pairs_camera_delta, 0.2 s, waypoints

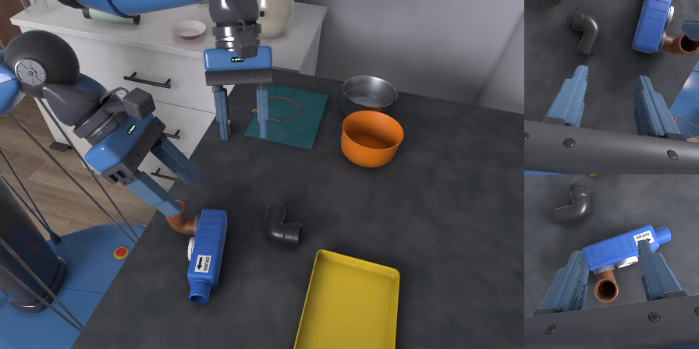R -117 22 544, 60 66 46, -25 69 -67, 54. L -28 -70 599, 5 92 39, -100 4 3, 49. Camera 558, 2 -68 -73

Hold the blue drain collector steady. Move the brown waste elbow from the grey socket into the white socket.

R: position x=-40 y=+6 z=+27 rotation rx=-0.7 ry=+1.0 rz=-7.1 | L: position x=-20 y=+42 z=-13 rotation rx=-8.8 ry=+1.5 rz=+3.9
